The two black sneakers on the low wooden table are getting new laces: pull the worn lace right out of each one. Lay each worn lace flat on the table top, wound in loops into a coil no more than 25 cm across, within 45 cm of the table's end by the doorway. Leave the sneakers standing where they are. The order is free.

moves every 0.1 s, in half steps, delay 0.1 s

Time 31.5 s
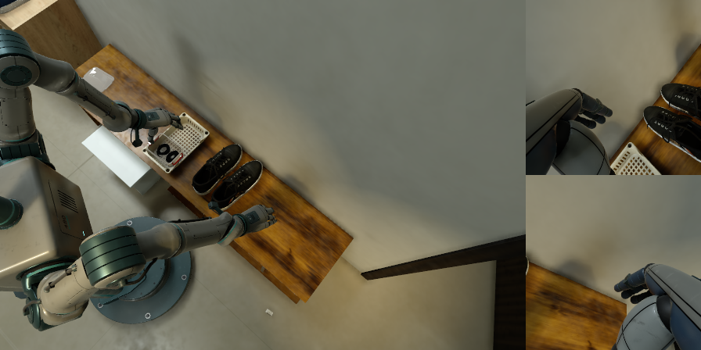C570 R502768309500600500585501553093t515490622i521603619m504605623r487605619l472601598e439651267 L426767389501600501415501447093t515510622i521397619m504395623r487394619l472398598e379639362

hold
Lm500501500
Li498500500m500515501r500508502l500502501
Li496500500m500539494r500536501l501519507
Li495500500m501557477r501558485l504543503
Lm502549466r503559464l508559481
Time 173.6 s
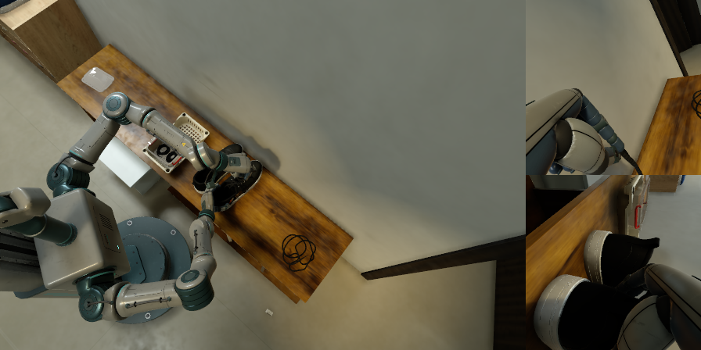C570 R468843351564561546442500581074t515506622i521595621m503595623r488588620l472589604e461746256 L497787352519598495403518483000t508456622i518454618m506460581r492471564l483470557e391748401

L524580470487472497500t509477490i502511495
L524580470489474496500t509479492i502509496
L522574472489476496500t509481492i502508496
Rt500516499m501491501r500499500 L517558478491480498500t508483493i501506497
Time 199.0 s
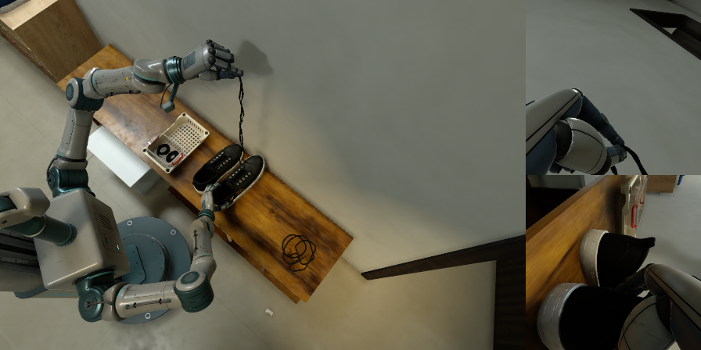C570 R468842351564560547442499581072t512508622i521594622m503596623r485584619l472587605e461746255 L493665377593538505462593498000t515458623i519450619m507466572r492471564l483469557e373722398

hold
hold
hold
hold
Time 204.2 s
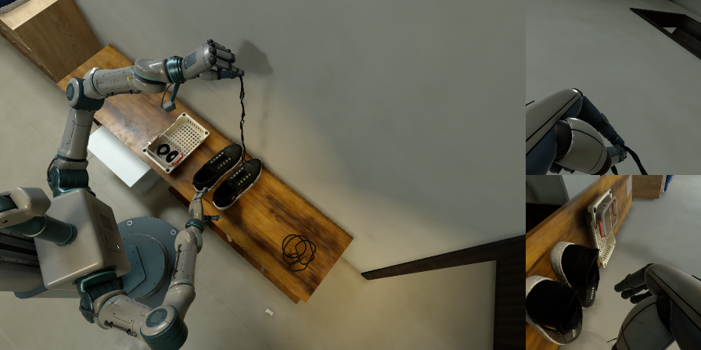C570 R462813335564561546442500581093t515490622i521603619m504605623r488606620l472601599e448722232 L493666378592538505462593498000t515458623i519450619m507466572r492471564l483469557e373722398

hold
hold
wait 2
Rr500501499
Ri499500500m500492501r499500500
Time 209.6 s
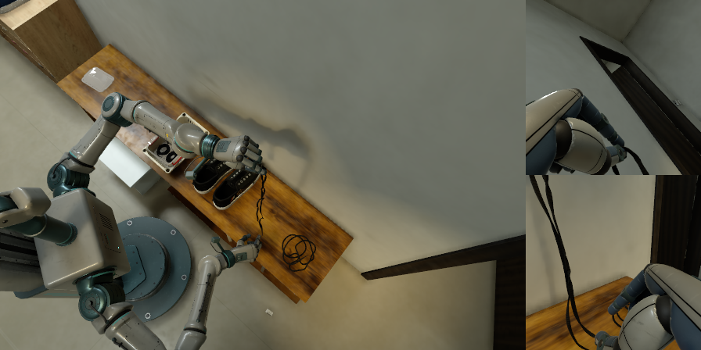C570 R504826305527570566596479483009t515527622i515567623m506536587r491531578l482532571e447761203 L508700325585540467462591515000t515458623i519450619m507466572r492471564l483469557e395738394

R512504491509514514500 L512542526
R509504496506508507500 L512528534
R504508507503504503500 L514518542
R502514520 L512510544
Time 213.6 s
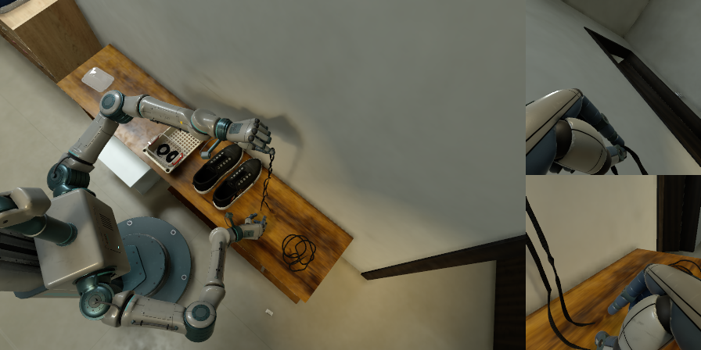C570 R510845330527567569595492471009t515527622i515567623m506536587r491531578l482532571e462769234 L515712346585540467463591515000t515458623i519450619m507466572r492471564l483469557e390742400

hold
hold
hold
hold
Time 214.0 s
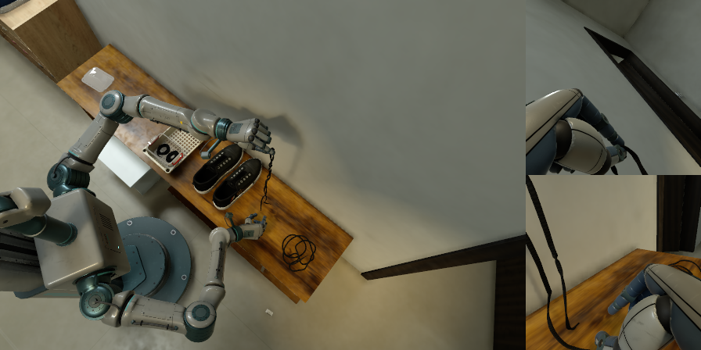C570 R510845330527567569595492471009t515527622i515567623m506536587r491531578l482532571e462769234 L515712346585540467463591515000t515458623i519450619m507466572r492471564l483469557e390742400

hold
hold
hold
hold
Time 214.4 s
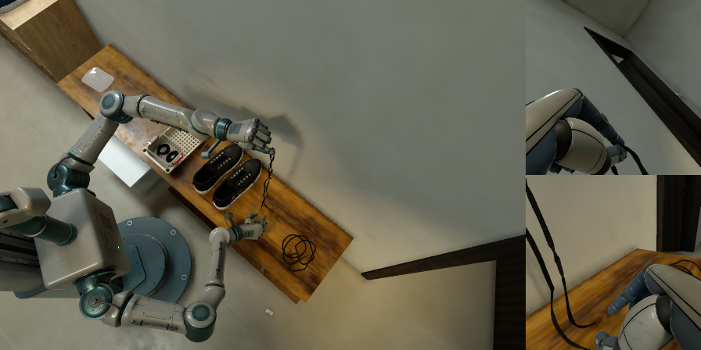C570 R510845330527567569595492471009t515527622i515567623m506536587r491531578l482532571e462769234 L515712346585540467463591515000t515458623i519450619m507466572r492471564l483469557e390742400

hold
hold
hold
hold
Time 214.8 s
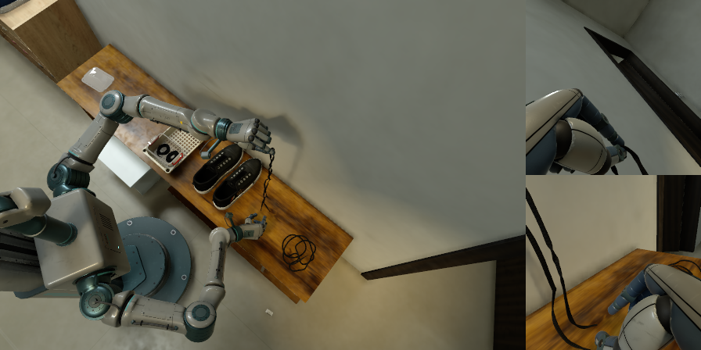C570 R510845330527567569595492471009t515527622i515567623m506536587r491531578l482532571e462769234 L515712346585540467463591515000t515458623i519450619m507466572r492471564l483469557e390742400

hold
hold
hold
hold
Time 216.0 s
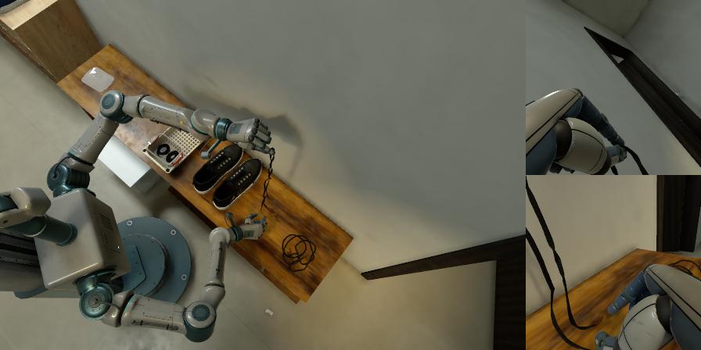C570 R510845330527567569595492471009t515527622i515567623m506536587r491531578l482532571e462769234 L515712346585540467463591515000t515458623i519450619m507466572r492471564l483469557e390742400

hold
hold
hold
hold
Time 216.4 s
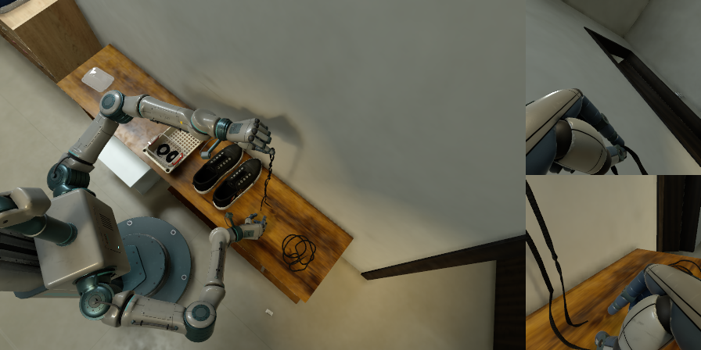C570 R510845330527567569595492471009t515527622i515567623m506536587r491531578l482532571e462769234 L515712346585540467463591515000t515458623i519450619m507466572r492471564l483469557e390742400

hold
hold
hold
hold
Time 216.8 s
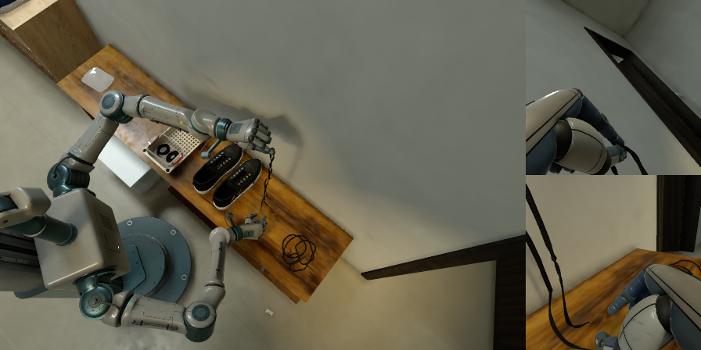C570 R510845330527567569595492471009t515527622i515567623m506536587r491531578l482532571e462769234 L515712346585540467463591515000t515458623i519450619m507466572r492471564l483469557e390742400

hold
hold
hold
hold
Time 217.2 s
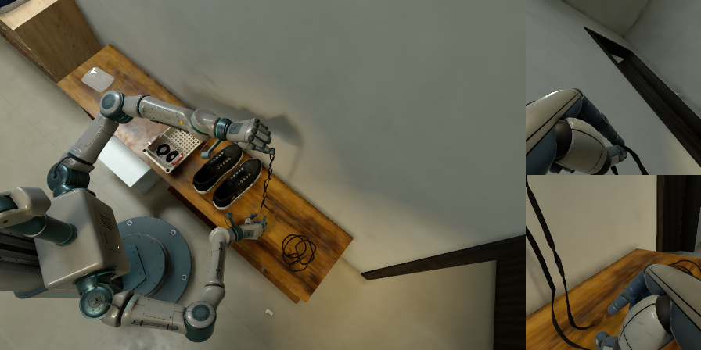C570 R510845330527567569595492471009t515527622i515567623m506536587r491531578l482532571e462769234 L515712346585540467463591515000t515458623i519450619m507466572r492471564l483469557e390742400

hold
hold
hold
hold
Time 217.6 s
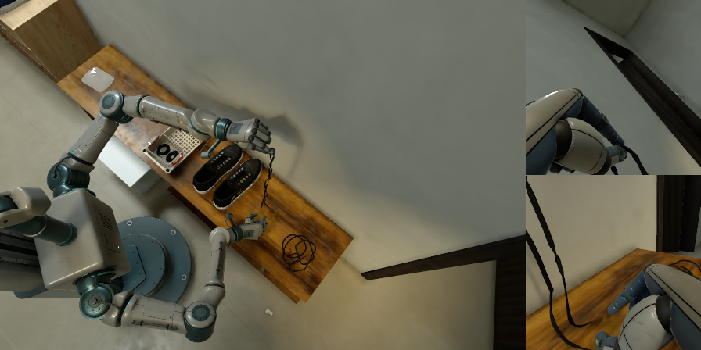C570 R510845330527567569595492471009t515527622i515567623m506536587r491531578l482532571e462769234 L515712346585540467463591515000t515458623i519450619m507466572r492471564l483469557e390742400

hold
hold
hold
R505502511t500504500i500497500
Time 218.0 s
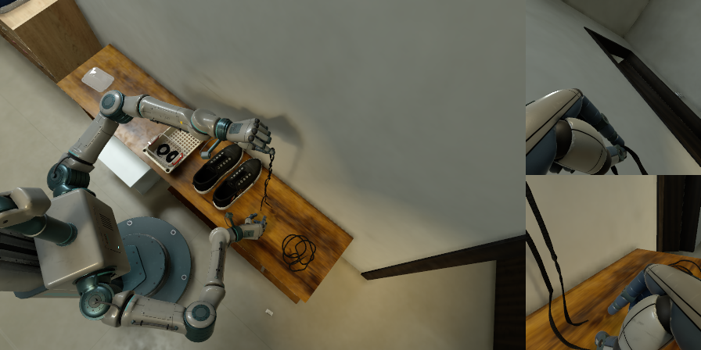C570 R510845330527567569595492471009t515527622i515567623m506536587r491531578l482532571e462769234 L515712346585540467463591515000t515458623i519450619m507466572r492471564l483469557e390742400

R507504523t500506499i501493499m500500499l501500499
R510506537t500503500i500498500m500501500l501500500
R512508544t500507498i501492499m500500499r500500499l501500499
R511512541t500499500i500502500m500500501r499500500l500500501
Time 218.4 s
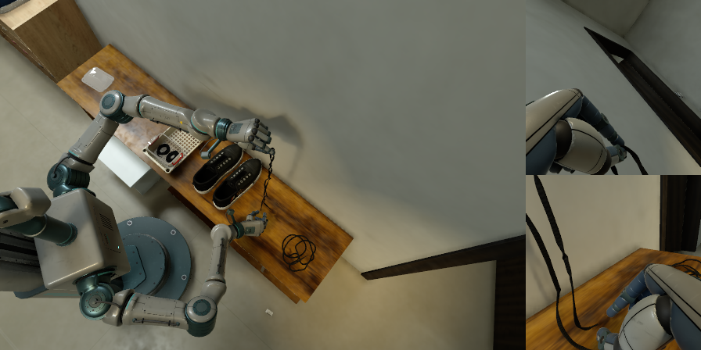C570 R511846335527567569595492471003t515532622i516563622m506536586r491531578l482532570e463769238 L515712346585540467462591515000t515458623i519450619m507466572r492471564l483469557e390742400

R512514534r499500500
R511518528
R507520523
R506516517r501500500
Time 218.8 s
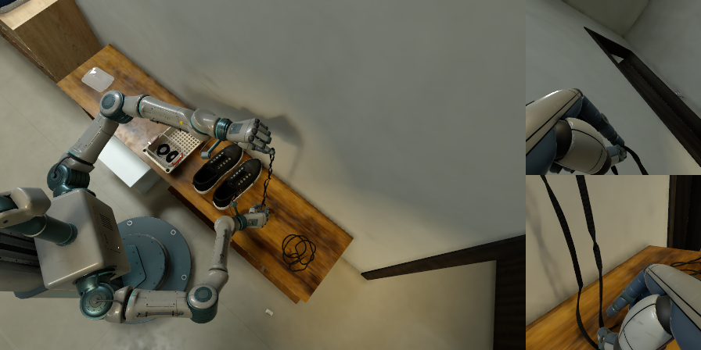C570 R514849343527567569595492471004t515531621i516564623m506536587r491531578l481532571e463772247 L515712346585540467462591515000t515458623i519450619m507466572r492471564l483469557e390742400

R505510511
R501506506
hold
hold
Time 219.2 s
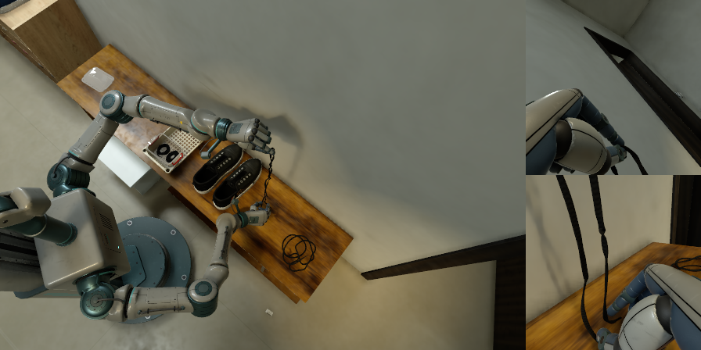C570 R515852345527567569595492471004t515531621i516564623m506536587r492531578l481532571e463775250 L515712346585540467463591515000t515458623i519450619m507466572r492471564l483469557e390742400

Rt499504500i500495499
hold
Rt500504500
Rt500503500i500501500
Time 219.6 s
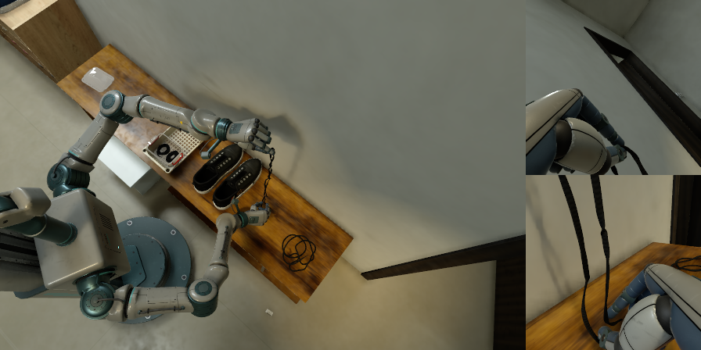C570 R515852345527567569595492471000t515534622i516561622m506536587r492531578l481532571e463775250 L515712346585540467463591515000t515458623i519450619m507466572r492471564l483469557e390742400

Rt500503501i499503501
Rt500503501
Rt500504500i499507501
Rt500506500
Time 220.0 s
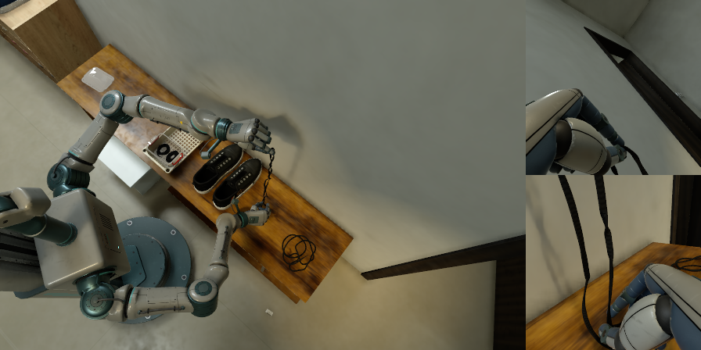C570 R515852345527567569595492471000t515537623i516563622m506536587r492531578l481532571e463775250 L515712346585540467463591515000t515458623i519450619m507466572r492471564l483469557e390742400

hold
Rt500502499i500498500
Rt500505497i501492499m500499497r500499497l501500498
Rt500505499i501495499m500499499r500500499l501500500
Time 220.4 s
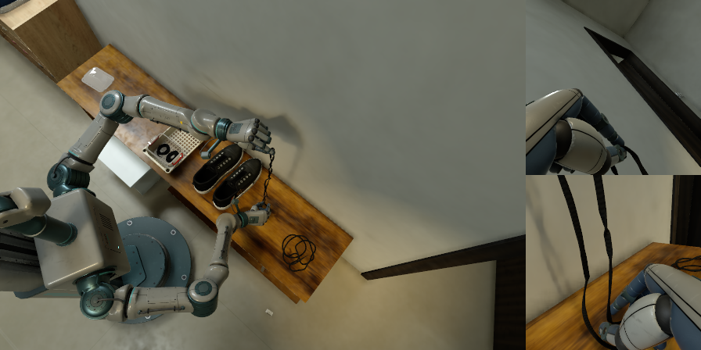C570 R515852345527567569595492471000t515540623i515566623m506537588r492531578l482532571e463775250 L515712346585540467463591515000t515458623i519450619m507466572r492471564l483469557e390742400

Ri501495499
hold
Ri499503500
Ri499504501
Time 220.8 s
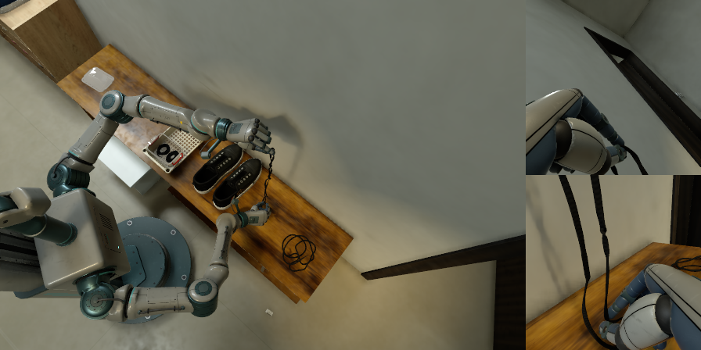C570 R515852345527567569595492471000t516540623i516560622m506537587r492531578l482532570e463775250 L515712346585540467463591515000t515458623i519450619m507466572r492471564l483469557e390742400

Ri499504501
hold
Ri500498500
Ri501496500
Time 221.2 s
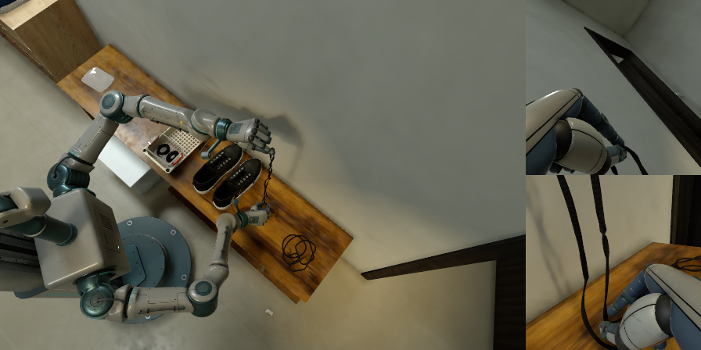C570 R515852345527567569595492471000t516540623i515565623m506537587r492531578l482532570e463775250 L515712346585540467463591515000t515458623i519450619m507466572r492471564l483469557e390742400

Ri501495499
Ri501495499
hold
Ri499504501
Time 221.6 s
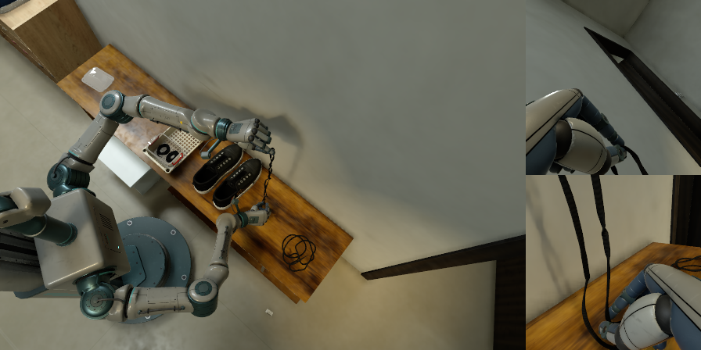C570 R515852345527567569595492471000t516540623i517559621m506537587r492531578l482532570e463775250 L515712346585540467463591515000t515458623i519450619m507466572r492471564l483469557e390742400

Rt499507499i499501500
Ri500498500
Rt499508499i500498500
Ri500499500
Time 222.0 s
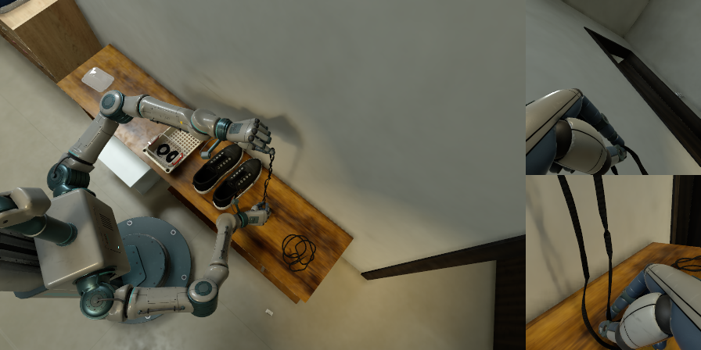C570 R515852345527567569595492471000t516541624i516559622m506538588r492531578l482532570e463775250 L515712346585540467463591515000t515458623i519450619m507466572r492471564l483469557e390742400

Ri500496499
Ri501496499
Ri501496499
hold
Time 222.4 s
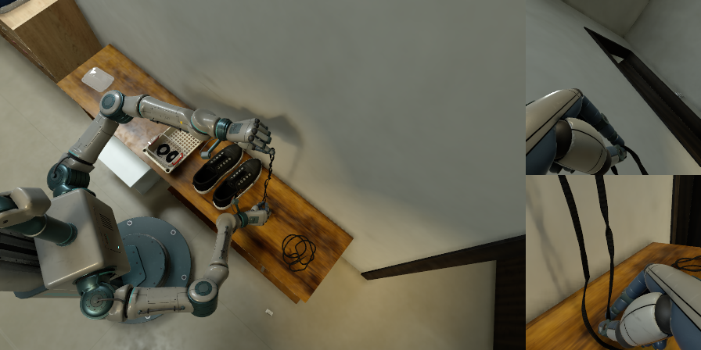C570 R515852345527567569595492471000t516541625i517556621m506538588r492531578l482532570e463775250 L515712346585540467463591515000t515458623i519450619m507466572r492471564l483469557e390742400

hold
hold
Rt499509496i499500500
Rt500516493i501493498m500498497r500499498l501500498
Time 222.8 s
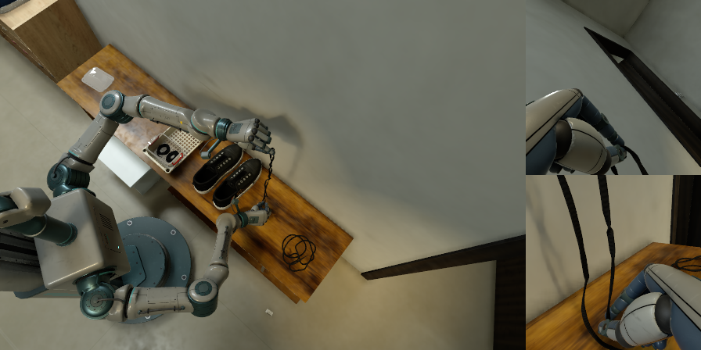C570 R515852345527567569595492471000t516541625i517556621m506538588r492531578l482532570e463775250 L515712346585540467463591515000t515458623i519450619m507466572r492471564l483469557e390742400

Rt501522490i502487496m500498496r500499496l501499496
Rt501524489i503485495m500498496r500499496l502499496
Ri503485494m500498496r500499496l502499496
Ri502485494m500498496r500499496l502500496
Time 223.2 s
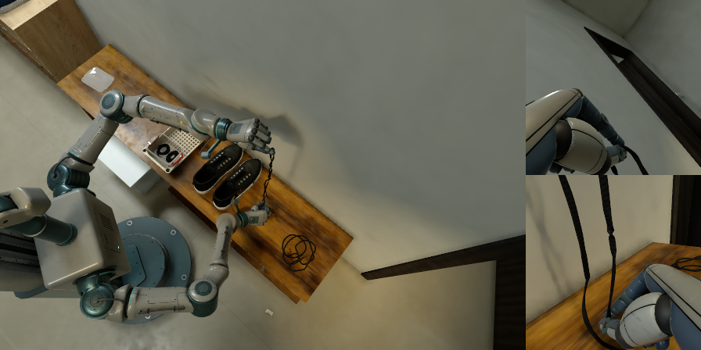C570 R515852345527567569595492471000t517544623i518555621m506538586r492530574l483531566e463775250 L515712346585540467463591515000t515458623i519450619m507466572r492471564l483469557e390742400

Rm501498496r500499496l501499496
Ri501484494m501498496r500499496l501499496
Rm501498496r500499496l500500497
Rr500499496l500500498
Rm500498496r500499496l500500498
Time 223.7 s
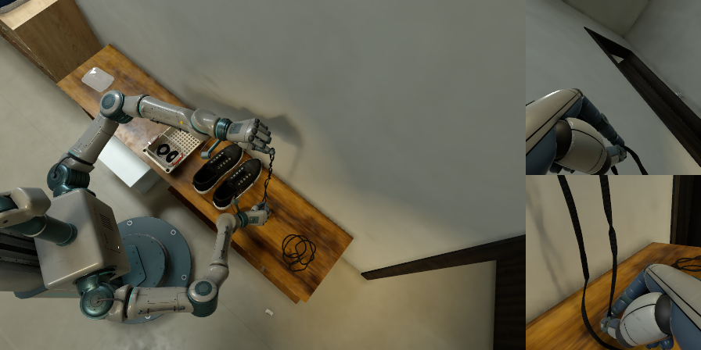C570 R515852345527567569595492471000t516545623i517555621m506538585r492529569l484530560e463775250 L515712346585540467463591515000t515458623i519450619m507466572r492471564l483469557e390742400

Rr500500496l500501498
hold
Rm501498496r499500497l500501499
Rr499500497
hold
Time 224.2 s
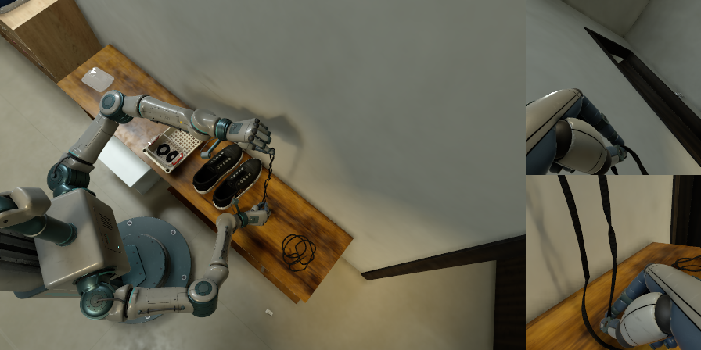C570 R515852345527567569595492471000t516545623i517555621m506537584r492528564l483531556e463775250 L515712346585540467463591515000t515458623i519450619m507466572r492471564l483469557e390742400

Rr500501498
Rm500498496
R502498500t501521490
R503490497t501520491i502486495
R505480495t501519491i502487495m501498496
R506464492t501518492i502488496
R510450491e502476473
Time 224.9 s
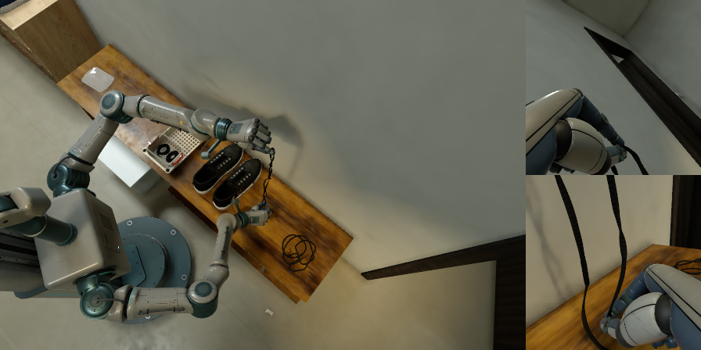C570 R516849345527567569595492471000t516545623i517555621m506537583r492529564l483531556e463773249 L515712346585540467463591515000t515458623i519450619m507466572r492471564l483469557e390742400

R512442491t501517492i502488496m501499496e502474471
R512446489i502489496e501468477
R508458492
R505474497t501516493m500499496
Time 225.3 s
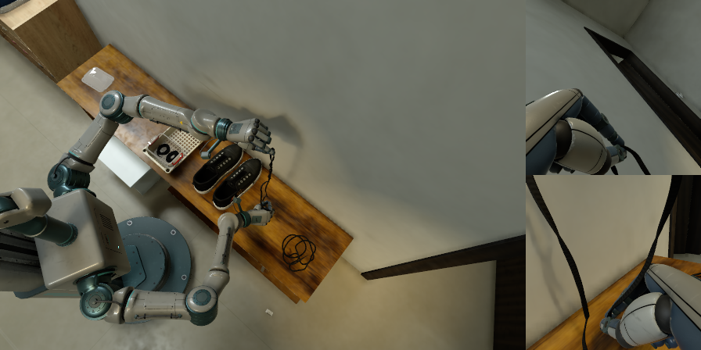C570 R518838343527567569595492470000t516545623i517555621m506537582r492529564l483531556e463767244 L515712346585540467463591515000t515458623i519450619m507466572r492471564l483469557e390742400

R503488497
hold
Rm501499496
hold
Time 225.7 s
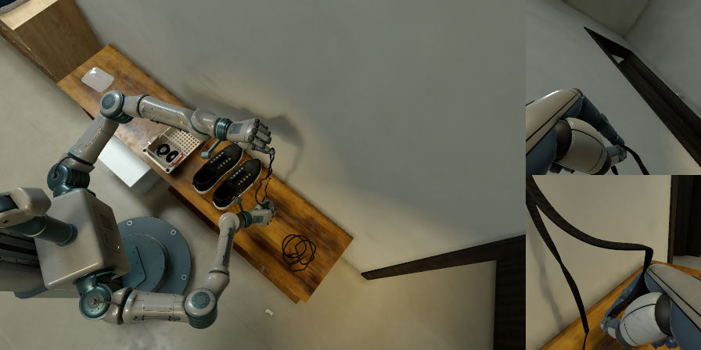C570 R519834342527567569595492471000t516545623i517556621m506538581r492529564l483531556e463764243 L515712346585540467463591515000t515458623i519450619m507466572r492471564l483469557e390742400

Rm500499496
Rt500516493m500499496
hold
Rm501499496
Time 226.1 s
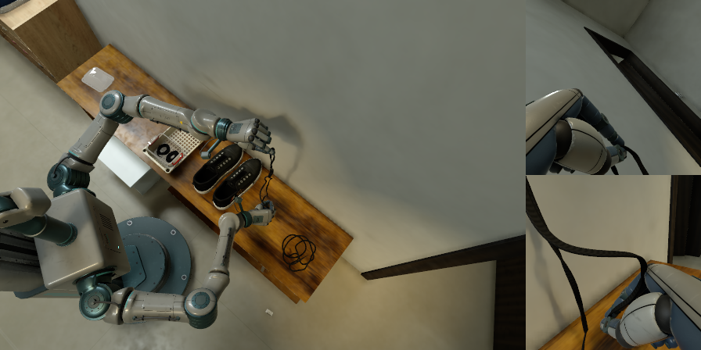C570 R519834342527567569595492471000t516545623i517556621m506538579r492529564l483531556e463764243 L515712346585540467463591515000t515458623i519450619m507466572r492471564l483469557e390742400

hold
hold
Rm500498497
hold
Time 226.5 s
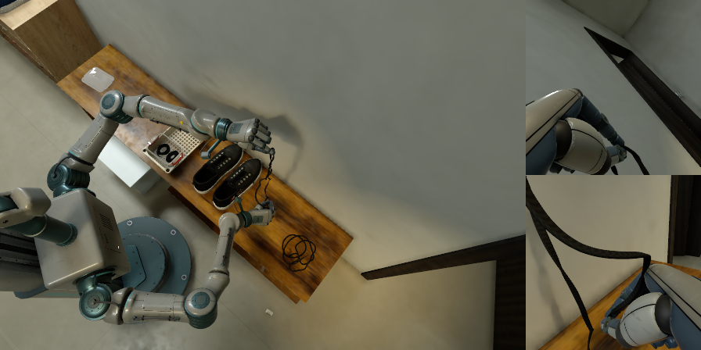C570 R519834342527567569595492471000t516545623i517556621m507537577r492529564l483531556e463765243 L515712346585540467463591515000t515458623i519450619m507466572r492471564l483469557e390742400

hold
hold
hold
Rm501499497
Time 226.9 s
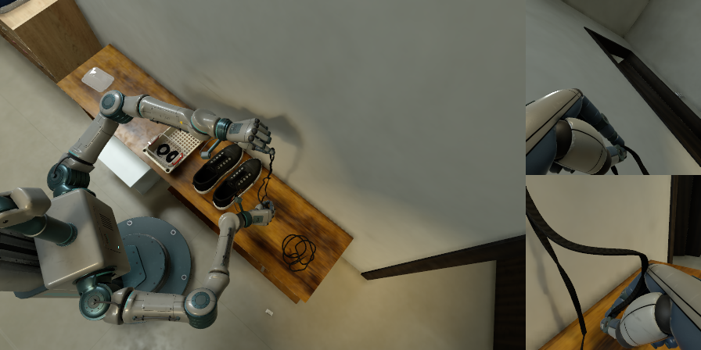C570 R519834342527567569595492471000t516545623i517556621m506536576r492529564l483531556e463765243 L515712346585540467463591515000t515458623i519450619m507466572r492471564l483469557e390742400

hold
hold
hold
hold
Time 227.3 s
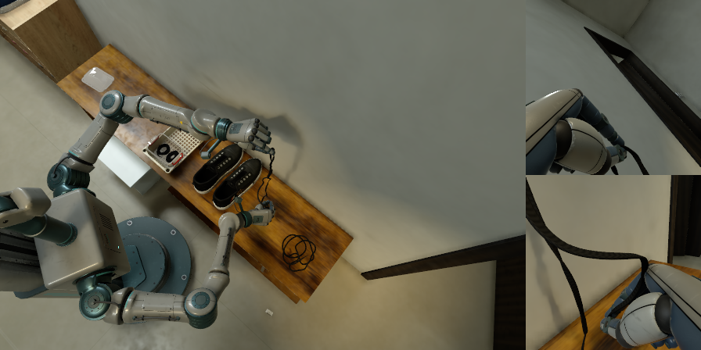C570 R519834342527567569595492471000t516545623i517556621m507537576r492529564l483531556e463765243 L515712346585540467463591515000t515458623i519450619m507466572r492471564l483469557e390742400

hold
hold
hold
hold
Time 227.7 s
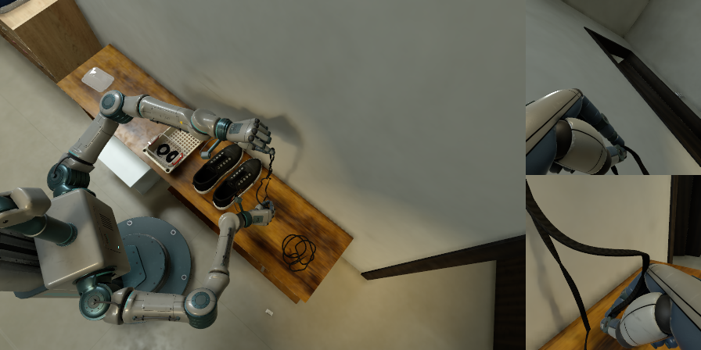C570 R519834342527567569595492471000t516545623i517556621m507537576r492529564l483531556e463765243 L515712346585540467463591515000t515458623i519450619m507466572r492471564l483469557e390742400

hold
hold
hold
hold
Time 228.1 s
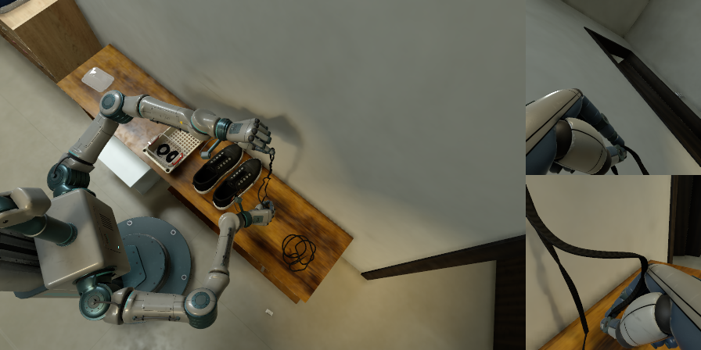C570 R519834342527567569595492471000t516545623i517556621m507537576r492529564l483531556e463765243 L515712346585540467463591515000t515458623i519450619m507466572r492471564l483469557e390742400

hold
hold
hold
hold
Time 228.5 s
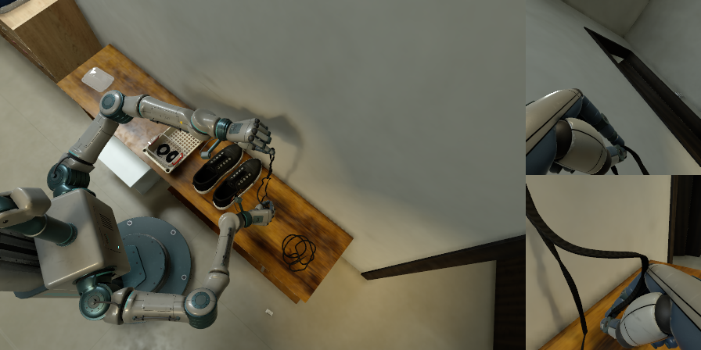C570 R519834342527567569595492471000t516545623i517556621m507537576r492529564l483531556e463765243 L515712346585540467463591515000t515458623i519450619m507466572r492471564l483469557e390742400

hold
hold
R506490492497498497500
R514476482492498492500
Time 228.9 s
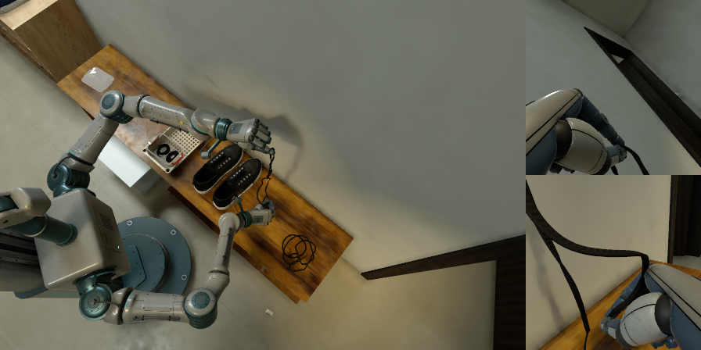C570 R519834342527567569595492471000t516545623i517556621m507537576r492529564l483531556e463765243 L515712346585540467463591515000t515458623i519450619m507466572r492471564l483469557e390742400

R525458468484498485500 L498502498
R533444456479498480500 L496504499500500502500
R539436448477498479500 L494514499501498506500
R543432445474496477500 L487524497502496508500
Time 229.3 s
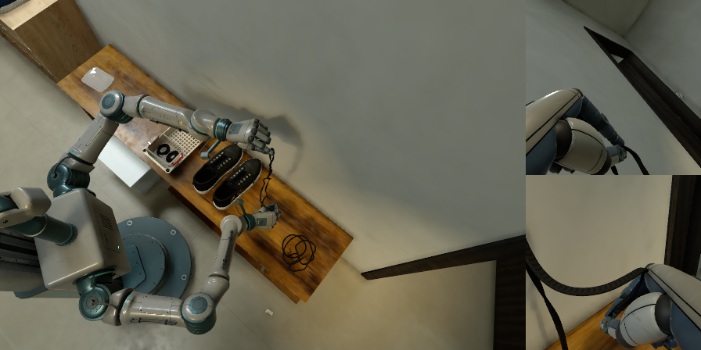C570 R524826335533571562594479474000t516545623i517556621m507537576r492529564l483531556e463758239 L514713346585541467462591515000t515458623i519450619m507466572r492471564l483469557e390742400

R545430445474496475500e487464462 L483536498502496510500
R543432445474496475500 L479542499503496514500
R544430443474496475500 L477546497504496516500
R543430445474496477500 L476544495505496513500
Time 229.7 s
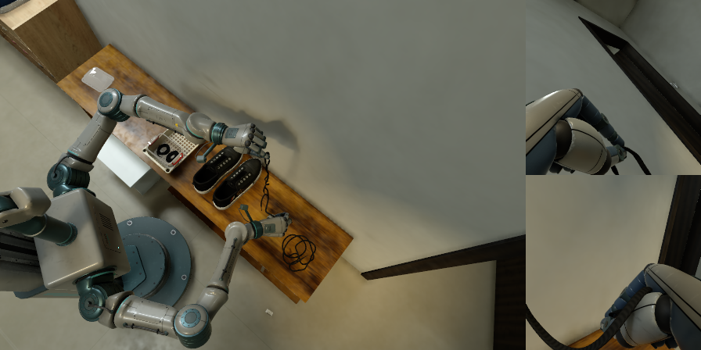C570 R534811322545575549589458483000t516545623i517556621m507537576r492529564l483531556e460749231 L511720346582548470455588515000t515458623i519450619m507466572r492471564l483469557e387743403

R543432445476496477500 L479544497505496513500
R542434443476498475500 L479546497504494516500
R542432443474498475500 L476546495504494516500
R543432445474496475500e483486471 L476546495505496513500
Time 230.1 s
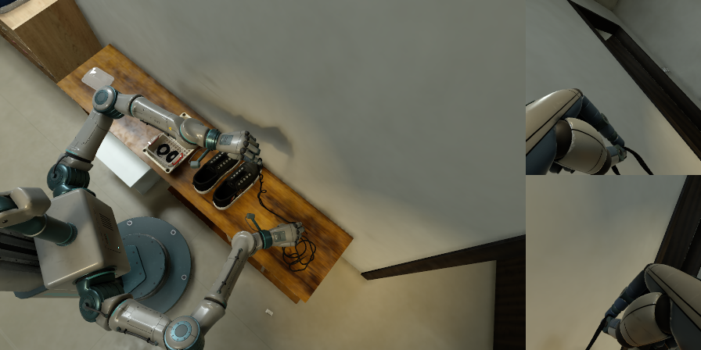C570 R543798311556574537581442494000t516545623i517556621m507537576r492529564l483531556e456743224 L506729345579556474447583516000t515458623i519450619m507466572r492471564l483469557e383744405

R545432445476496475500e483492469 L479546497505496513500
R539432448476496477500e484492473 L481546496504496516500
R525424457483496477500 L479544497504494516500
R508420472489496478500 L477544497504494516500
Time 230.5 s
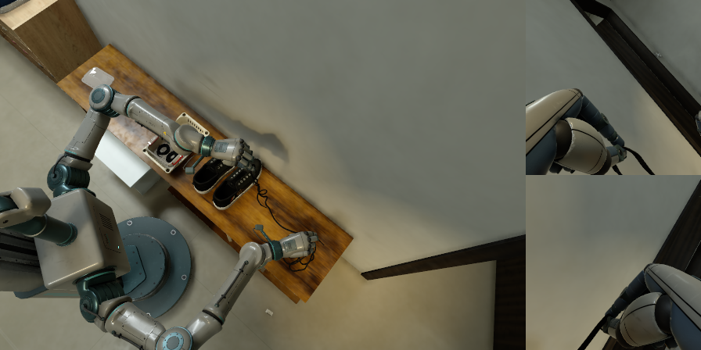C570 R553783298568569525569428508000t516545623i517556621m507537576r492529564l483531556e452740218 L501739344573564478438576517000t515458623i519450619m507466572r492471564l483469557e379744407

R487414489497496478500 L476544495505496513500
R472406502504494481500 L478546495505496513500
R463402508506492482500 L479546497504496516500
R461402511508492482500 L479546497504496516500
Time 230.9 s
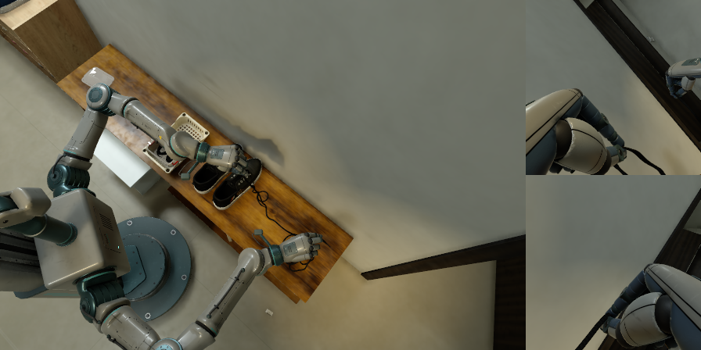C570 R552761294579557524555418515000t516545623i517556621m507537576r492529564l483531556e447737212 L495751344566573484428568516000t515458623i519450619m507466572r492471564l483469557e377744408

R459402511508492482500e483498477 L479544497505494513500
R461404511508492482500 L481540496505496511500
R459402511508492482500 L485530497502498510500
R460402513508492482500 L492520500502498508500
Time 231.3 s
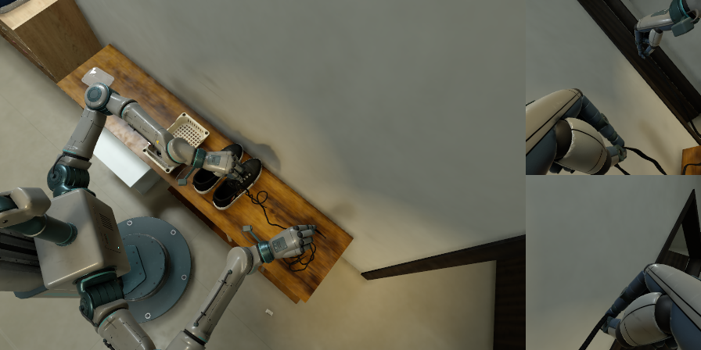C570 R544739296584544532542410513000t516545623i517556621m507537576r492529564l483531556e443736206 L491761343559580488422560515000t515458623i519450619m507466572r492471564l483469557e376744409

R460402513508492482500 L496510499501498504500
R461404511508492482500
R461400511508492480500
R461402511508492480500e494492499
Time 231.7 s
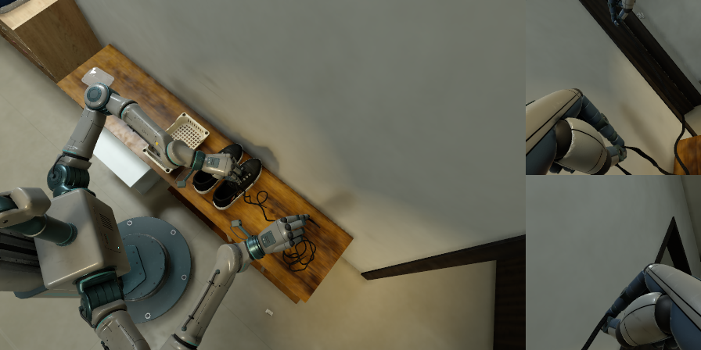C570 R535717299587530539528405510000t516545623i517556621m507537576r492529564l483531556e439732205 L489764343556582489419557515000t515458623i519450619m507466572r492471564l483469557e376744409

R461402511508492482500e494490501
R461404511508494482500e495486505
R460402513508494482500
R462404513508492482500
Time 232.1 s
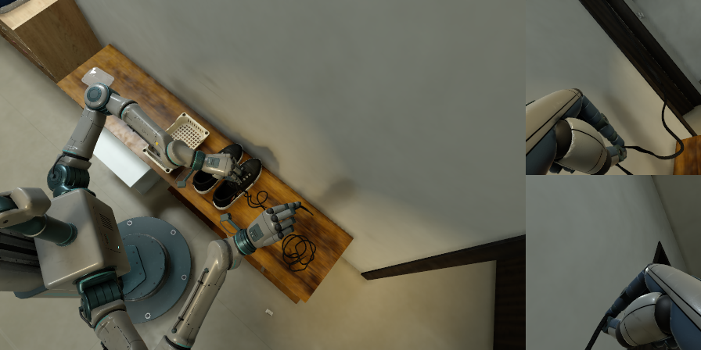C570 R527694302588515545514401506000t516545623i517556621m507537576r492529564l483531556e438730205 L489764343556582490419557515000t515458623i519450619m507466572r492471564l483469557e376744409

R465408510508492482500
R467416509507492484500
R475436508506494488500
R482458504504498491500
